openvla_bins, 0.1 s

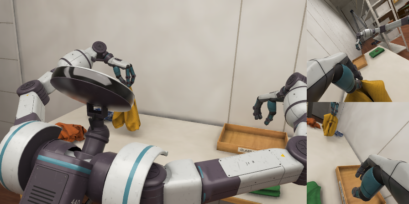R 530 81 1347, -9 90 42, -41 -42 81, 36, tips 22 30 153, 30 86 155, 6 86 154. L -143 -100 1554, 28 94 21, -93 21 31, 0, tips 21 -45 153, 32 -62 155, 6 -63 154. Base. Camera 1487, 3 -95 -30

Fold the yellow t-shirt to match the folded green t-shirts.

128 128 128 128 128 128 76 128 128 128 128 128 128 128 128 128 128 128 128 128 128 128 0 128 128 128 128 128 128 128 128 128 128 128 128
